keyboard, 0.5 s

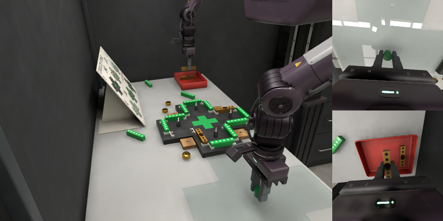R 106 414 1309, 0 100 0, -18 0 98, 17. L 210 472 432, 0 100 0, -20 0 98, 25. Base. Camera 511, -3 46 89, 100 6 0

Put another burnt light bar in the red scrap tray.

R> d3 f68 w21 x8 L> x25
